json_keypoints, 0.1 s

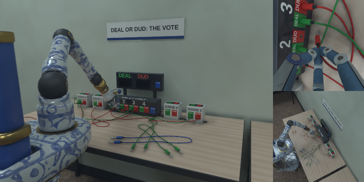R 658 75 72, 54 -25 -80, -73 34 -60, 0, tips 0 -5 148, 6 4 149, -7 4 149. Base. Camera -575 -671 489, 88 43 -21, 44 -90 -2
{"arm": {"points": [592.9, 105.1, 168.2, 665.0, 71.4, 77.7, 650.4, 78.2, 65.8], "thumb": [0.0, -4.9, 147.8], "index": [6.0, 3.6, 149.4], "middle": [-7.3, 3.8, 149.3]}, "base": [0.0, 0.0, 0.000]}

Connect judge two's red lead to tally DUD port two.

{"arm": {"points": [571.4, 109.1, 188.0, 657.8, 76.9, 108.3, 626.8, 88.6, 81.4], "thumb": [0.0, 13.8, 137.3], "index": [-19.7, -11.4, 130.9], "middle": [19.2, -10.3, 130.8]}, "base": [0.0, -0.2, 0.000]}
